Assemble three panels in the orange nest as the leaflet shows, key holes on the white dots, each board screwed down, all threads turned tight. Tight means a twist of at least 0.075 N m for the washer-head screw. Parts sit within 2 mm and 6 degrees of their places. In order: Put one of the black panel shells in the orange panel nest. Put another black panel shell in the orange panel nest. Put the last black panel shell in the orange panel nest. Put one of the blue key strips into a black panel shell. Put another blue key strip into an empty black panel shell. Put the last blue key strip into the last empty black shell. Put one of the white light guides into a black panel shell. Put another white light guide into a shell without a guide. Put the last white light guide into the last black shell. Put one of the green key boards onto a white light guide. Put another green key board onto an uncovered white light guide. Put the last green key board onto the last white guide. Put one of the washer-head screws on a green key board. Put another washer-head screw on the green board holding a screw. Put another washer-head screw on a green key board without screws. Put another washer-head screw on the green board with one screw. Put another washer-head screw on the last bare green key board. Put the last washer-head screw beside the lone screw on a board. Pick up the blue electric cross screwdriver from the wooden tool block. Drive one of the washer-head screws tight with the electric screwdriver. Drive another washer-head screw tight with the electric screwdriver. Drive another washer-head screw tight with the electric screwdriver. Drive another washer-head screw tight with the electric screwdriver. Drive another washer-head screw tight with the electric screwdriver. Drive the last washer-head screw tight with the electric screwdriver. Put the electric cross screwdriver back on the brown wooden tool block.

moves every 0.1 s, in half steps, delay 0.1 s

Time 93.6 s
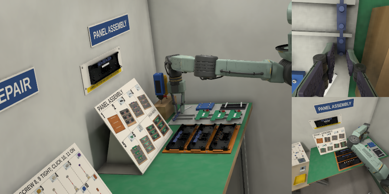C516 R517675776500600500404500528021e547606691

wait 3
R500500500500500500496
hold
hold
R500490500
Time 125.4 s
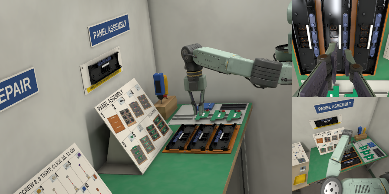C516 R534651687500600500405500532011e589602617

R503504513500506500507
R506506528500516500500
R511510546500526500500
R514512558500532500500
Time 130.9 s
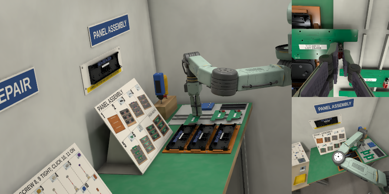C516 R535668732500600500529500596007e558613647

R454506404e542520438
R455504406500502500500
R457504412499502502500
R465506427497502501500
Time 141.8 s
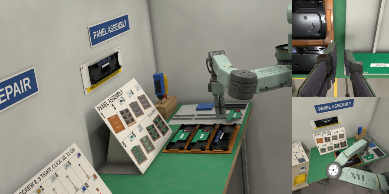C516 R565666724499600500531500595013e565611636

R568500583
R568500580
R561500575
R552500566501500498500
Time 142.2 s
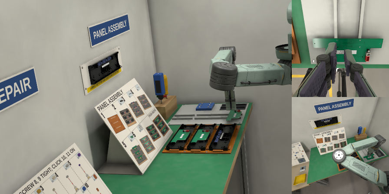C516 R580666741499600500531500595013e553606657

R537500547
R523500527
R508500511500500500500
hold
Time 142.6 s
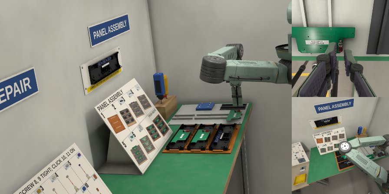C516 R587666750500600500531500595013e550604668

R500500500
hold
R499508497500500500505
R498524495
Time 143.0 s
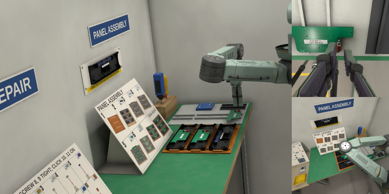C516 R587667750500600500531500595013e550604668

R498532495
R500532496
R501522498
R500512500
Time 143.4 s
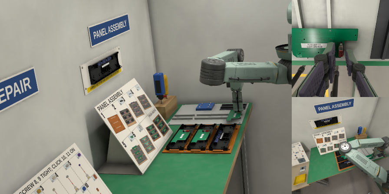C516 R587673749500600500531500595018e550607667

hold
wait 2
R500498500500500500489
hold
R500500500
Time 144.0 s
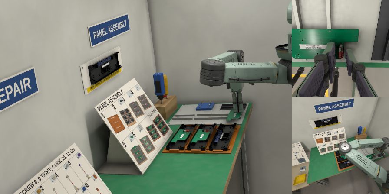C516 R587674749500600500531500595017e550607667

hold
hold
hold
R500500500500500500497
hold
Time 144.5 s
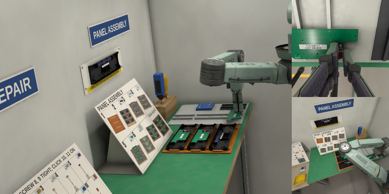C516 R587674749500600500531500595007e550607667

R500490500
R500472500
R488462483
R470468456
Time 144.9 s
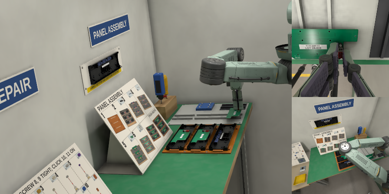C516 R586669748499600500531500595007e551605665

R453482432
R446496420
R445504413
R448506410
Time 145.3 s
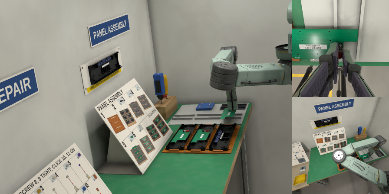C516 R575667732500600500531500595007e561609642

R454506408
R462506405
R467506404
R473506400
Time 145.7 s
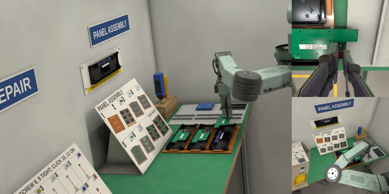C516 R567668711500600500531500595007e579615622

R481504404
R485504408
R487504422
R491504446
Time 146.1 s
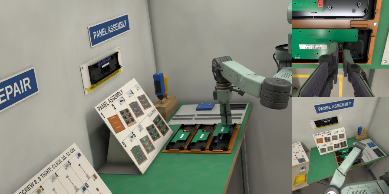C516 R564669692500600501531499595007e599620609

R494502466
hold
R499500497
R500500500
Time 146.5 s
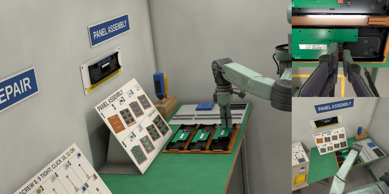C516 R563669687500600500531500595007e603621607

hold
hold
R499508502
R499518502499500497500
R499520502
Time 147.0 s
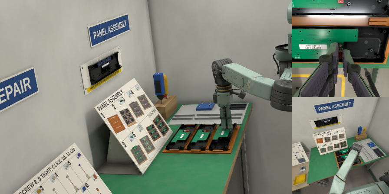C516 R563671688501600500531500595007e602622608

R500516500
hold
R500502500
hold
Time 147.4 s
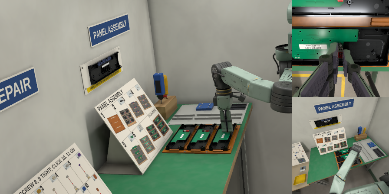C516 R563673688501600500531500595007e602623608

hold
R500500500500500500506
hold
hold
hold
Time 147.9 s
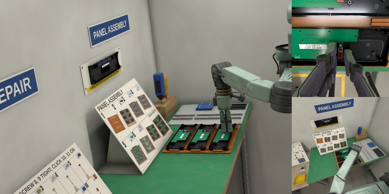C516 R563673688501600500531500595013e602623608

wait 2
R500496500
R500480500
R499466506
R496466540
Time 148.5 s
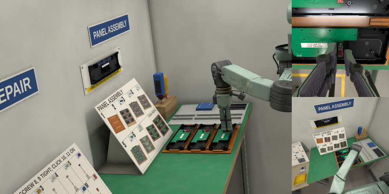C516 R563669688501600500531500595013e602620608

R492478579
R490488602
R489496604
R491498605502500501500
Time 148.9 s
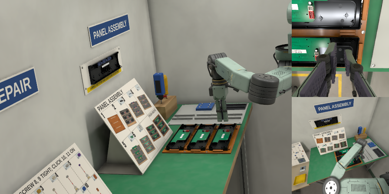C516 R561666708501600499531501595013e580614621

R491500605
R491500605
R490500607
R490498602
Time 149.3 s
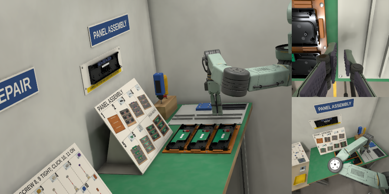C516 R558666730501600499531501595013e562610640

R489498604
R489500604
R490500607
R491500605
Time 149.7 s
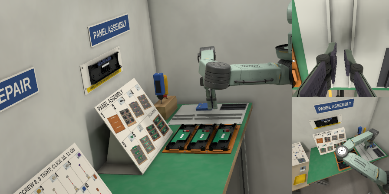C516 R556666753501600499531501595013e551608663

R491498605
R490500598
R490500589
R492498570
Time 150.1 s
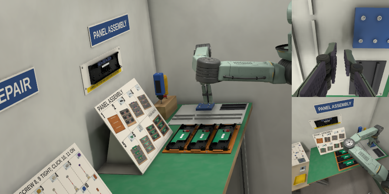C516 R554665774501600499531500595013e547608685

R495500547
R496500522
hold
R498500499501500503500
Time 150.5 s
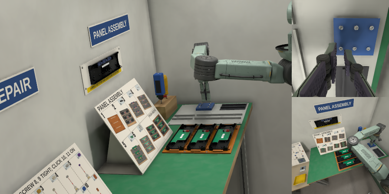C516 R553665781501600500531500595013e546608691

hold
hold
R500512500503500499500
R499526502
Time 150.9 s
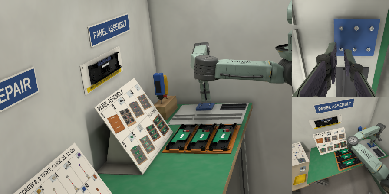C516 R553666781500600500531500595013e546608690

R499532502
R499528502
R500526500
R500522500502500501500
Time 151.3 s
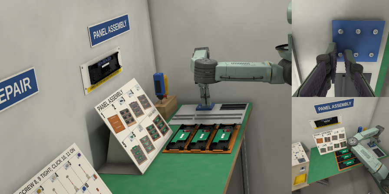C516 R553673781500600501531499595013e546611690

R500514500
hold
hold
R500502500499500497500
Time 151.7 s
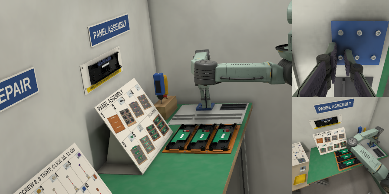C516 R553674781500600502531499595013e546612690

hold
R500502500499500497500
hold
hold
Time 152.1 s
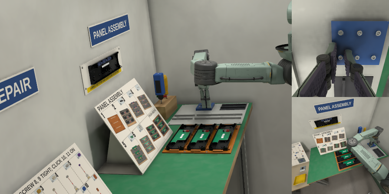C516 R553674781501600501531499595013e546612690

R500502500500500500494
hold
hold
hold
